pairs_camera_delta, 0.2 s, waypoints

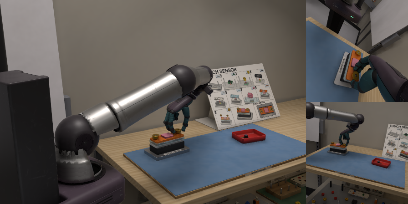R 99 108 1395, 1 97 26, -94 10 -33, 30, tips 15 24 124, 24 69 125, 6 69 125, -10 40 66, -21 39 60. Base. Camera 571, -1 -96 -26

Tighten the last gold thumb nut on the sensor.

position x=-1 y=+1 z=+0 rotation rx=-0.1 ry=+0.0 rz=-0.1 grip=-5 thumb thumb_x=+0 thumb_y=+5 thumb_z=+0 index index_x=+0 index_y=-5 index_z=+0 middle middle_x=+0 middle_y=-5 middle_z=+0 ring ring_x=+0 ring_y=+0 ring_z=+0 little little_x=+0 little_y=+0 little_z=-1 | base forward=+0 left=+0 turn_left=+0.0
